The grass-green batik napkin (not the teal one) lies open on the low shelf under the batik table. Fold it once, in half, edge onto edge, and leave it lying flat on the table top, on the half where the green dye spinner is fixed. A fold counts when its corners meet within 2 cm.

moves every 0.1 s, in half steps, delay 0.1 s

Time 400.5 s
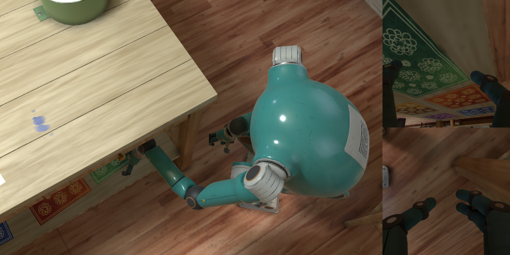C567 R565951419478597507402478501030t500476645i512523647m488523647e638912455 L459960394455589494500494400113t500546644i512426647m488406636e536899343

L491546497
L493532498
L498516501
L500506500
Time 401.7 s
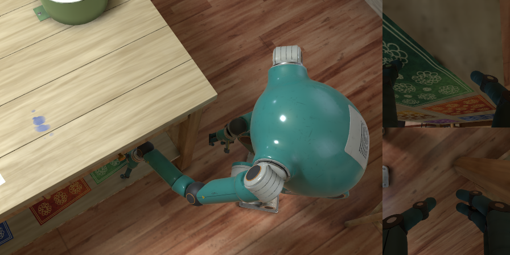C567 R565951419478597507402478501030t500476645i512523647m488523647e638912455 L457969393455589496500495400113t500546644i512426647m488406636e536899346

hold
L501504498i500501500
L502504499
Li500502501
Li500502502
Li500503502
Li500503502
hold
Li500502501
L501506498i500501501
Li500501500
Li500500499
Li500497497
hold
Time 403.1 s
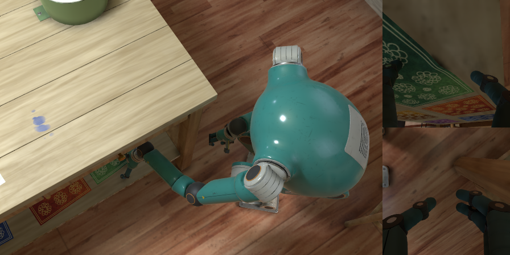C567 R565951419478597507402478501030t500476645i512523647m488523647e638912455 L457970393455589496500495400113t500546644i512426646m488406636e536899346

Li500499499
L502502499i500501500
Li500502502
Li500505504
Li500508505
Li500508505
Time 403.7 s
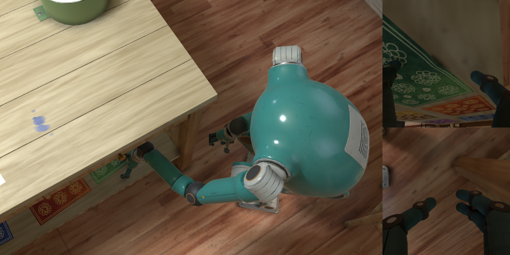C567 R565951419478597507402478501030t500476645i512523647m488523647e638912455 L458969393455589495500495400114t500546644i512425647m488406636e536899346

Li500508504
Li500507502
Li500496497
Li500492496
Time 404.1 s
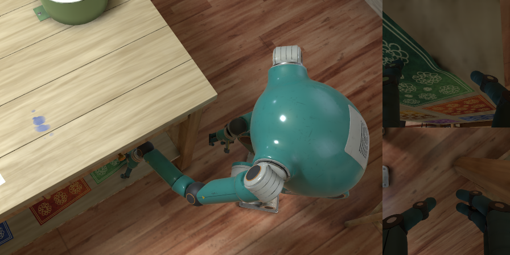C567 R565951419478597507402478501030t500476645i512523647m488523647e638912455 L458969394455589496500495400112t500546644i512428648m488406636e536899346

Li500493495
Li500494496
Li500502500
L501502502i500505502
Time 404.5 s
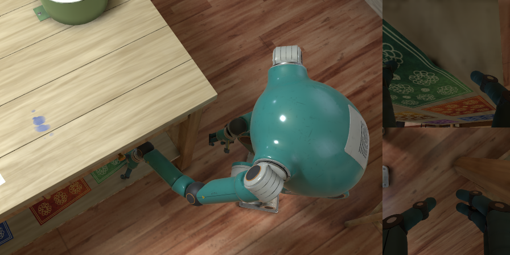C567 R565951419478597507402478501030t500476645i512523647m488523647e638912455 L458970393455589495500494400116t500546644i512420643m488406636e536899346

L500502500i500506503
L499504498i500506503
Li500509505
Li500512506
Li500514506
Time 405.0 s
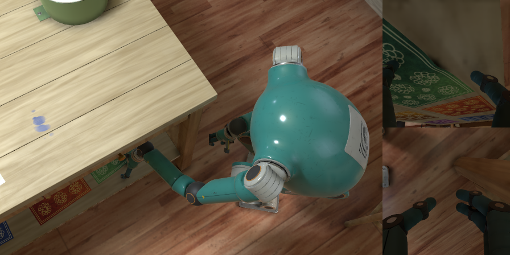C567 R565951419478597507402478501030t500476645i512523647m488523647e638912455 L458970393455589495500495400115t500546644i512422645m488406636e536899347

Li500517506
L501506496i500514504
Li500509503
Li500504501
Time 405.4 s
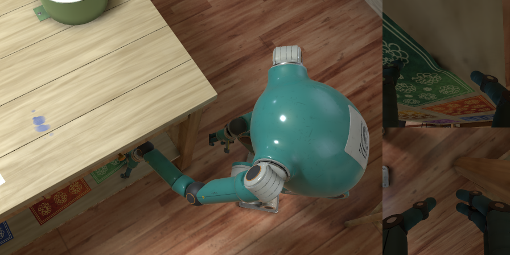C567 R565951419478597507402478501030t500476645i512523647m488523647e638912455 L458969394455589496500496400112t500546644i512428648m488406636e536899346

Li500501499
Li500497497
L501506496i500496497
Li500497498
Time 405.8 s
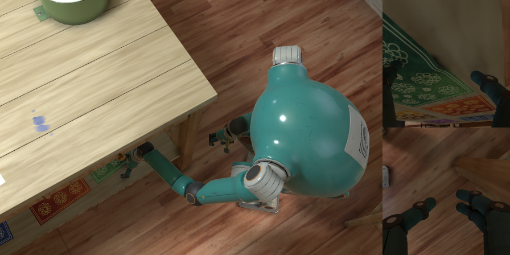C567 R565951419478597507402478501030t500476645i512523647m488523647e638912455 L457970393455589496500495400113t500546644i512426646m488406636e536899346

Li500498500
Li500501502
L502504499i500507505
hold
Li500510505
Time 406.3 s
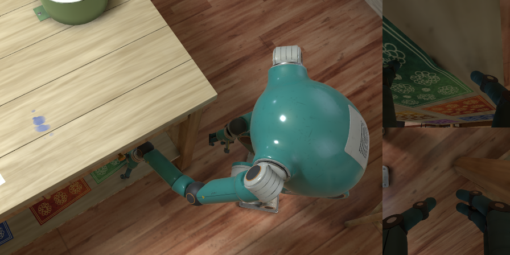C567 R565951419478597507402478501030t500476645i512523647m488523647e638912455 L458970393455589495500495400114t500546644i512424646m488406636e536899346

Li500511504
Li500508503
Li500501500
Li500496497
L501506496i500493495
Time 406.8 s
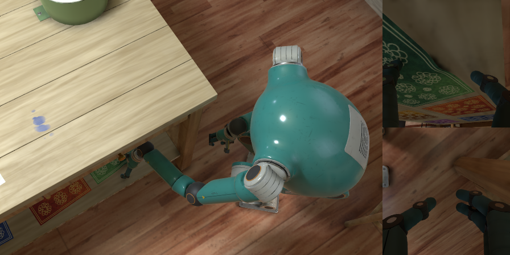C567 R565951419478597507402478501030t500476645i512523647m488523647e638912455 L458970394455589496500496400113t500546644i512426647m488406636e536899346

Li500493495
Li500496497
Li500502501
L500502500i500506503
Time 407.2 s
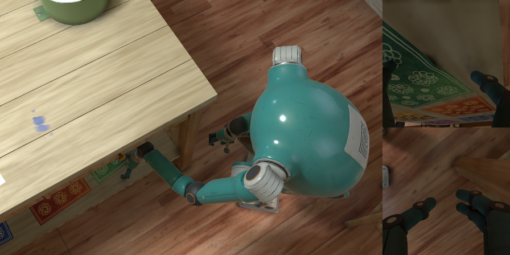C567 R565951419478597507402478501030t500476645i512523647m488523647e638912455 L458970393455589495500494400116t500546644i512420643m488406636e536899346

L500504500i500506504
Li500509505
Li500511506
Li500513506
Li500513506
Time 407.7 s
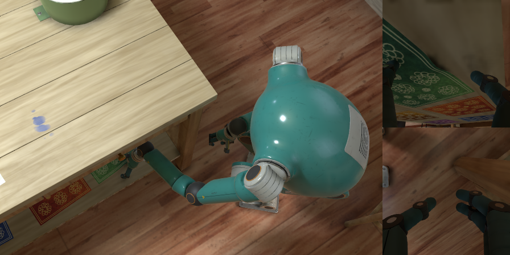C567 R565951419478597507402478501030t500476645i512523647m488523647e638912455 L458970394455589496500495400115t500546644i512423646m488406636e536899347

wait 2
Li500512504
L503508491
L509508487i500512505
L520508482496502499500
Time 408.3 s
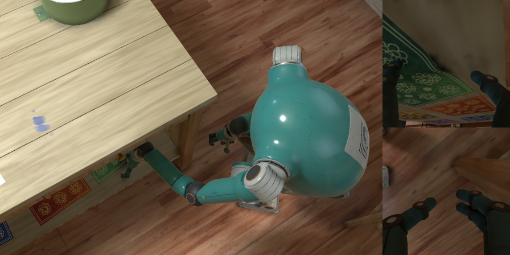C567 R565951419478597507402478501030t500476645i512523647m488523647e638912455 L458970394455589497500496400113t500546644i512427648m488406636e537899346

L531508476
L541508471494504500500
L549508467494504500500
L552508466496504499500
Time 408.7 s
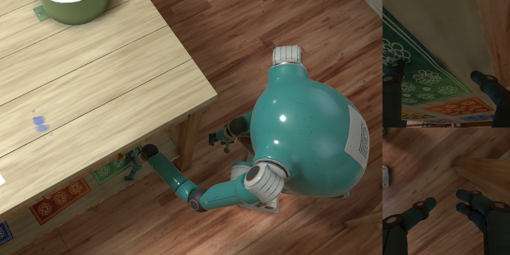C567 R565951419478597507402478501030t500476645i512523647m488523647e638912455 L463969390454589497498496400111t500546644i512430650m488406636e541902340

L552510464495506497500
L551508466i500507502
L551508466496504499500
L552508466496506499500
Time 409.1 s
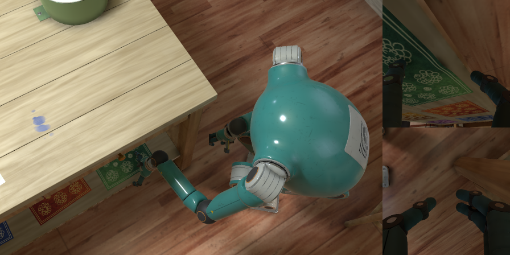C567 R565951419478597507402478501030t500476645i512523647m488523647e638912455 L473969384455589499495496400111t500546644i512431650m488406636e548905329

L552508464494506500500
L547508469496506499500
L541508471
L533508478
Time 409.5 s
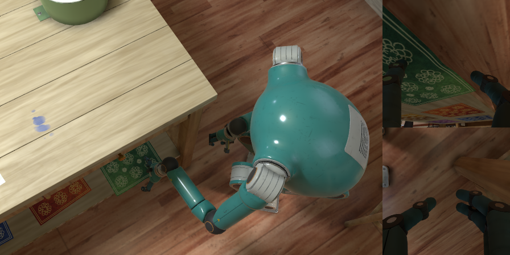C567 R565951419478597507402478501030t500476645i512523647m488523647e638912455 L483969379454589500491496400110t500546644i512432650m488406636e556907320

L525506484494502500500
L514506490
hold
hold
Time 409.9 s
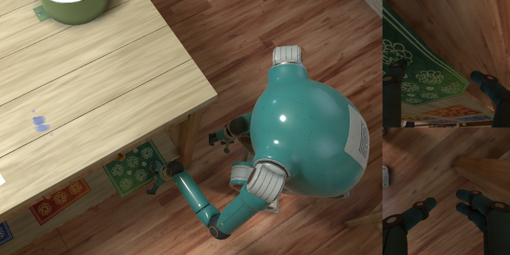C567 R565951419478597507402478501030t500476645i512523647m488523647e638912455 L488969376454589500490495401110t500546644i512432650m488406636e559907316

hold
hold
hold
hold
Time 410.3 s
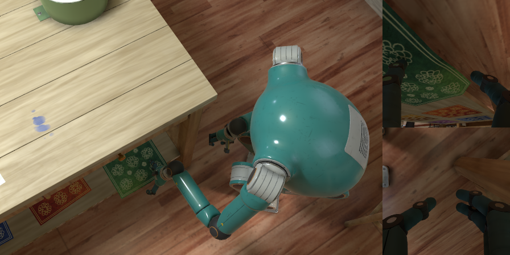C567 R565951419478597507402478501030t500476645i512523647m488523647e638912455 L488969376454589500490495401110t500546644i512432650m488406636e559907316

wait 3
Re487504519
Re462510549
Re443512567 L503508497
Re435510569
